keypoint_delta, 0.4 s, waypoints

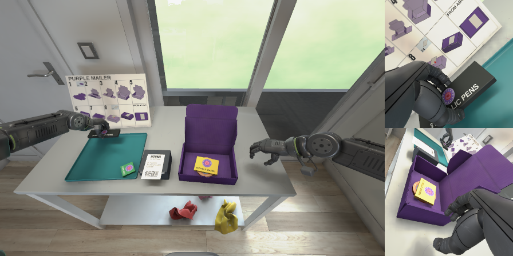R 254 473 303, -12 99 8, -83 -14 54, 40, tips 13 13 104, 18 66 105, 3 65 105, -11 66 102, -23 67 92. L -439 533 495, -1 100 0, 0 0 -100, 39, tips 14 -14 104, 18 -66 105, 3 -66 105, -11 -65 102, -23 -62 92. Base. Head 0 45. Camera 1416, 0 71 71, 100 0 0

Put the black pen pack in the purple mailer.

R500500500497499502504501498t500500500m500500500r500500500l500500500 L576469444499500516504501486t499480496i500511498m500507499r500502500l500500500 B500500500 E500500
